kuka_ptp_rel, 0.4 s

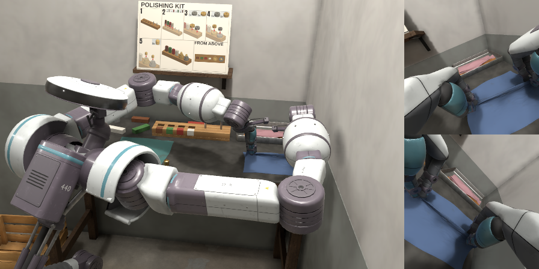R joints -20 100 72 103 86 -58 -1, 781 -509 867, 13 -16 -98, 92 39 5, 0, tips 22 51 154, 30 70 156, 5 63 156. L joints 145 -7 -90 89 61 -99 120, 721 -336 866, 15 -16 -98, -92 -39 -8, 0, tips 18 -49 153, 30 -59 154, 6 -68 153. Torso joints 167. Base. Camera -586 -866 1582, 78 46 -43, 52 -85 3

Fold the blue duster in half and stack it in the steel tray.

R: PTP_REL {A1 1.65, A2 1.16, A3 0.96, A4 -1.24, A5 1.59, A6 -1.05, A7 -1.01}
L: PTP_REL {A1 2.33, A2 0.17, A3 0.82, A4 -0.80, A5 1.28, A6 -0.81, A7 -0.71}
SET_torso({t1 -3.1})
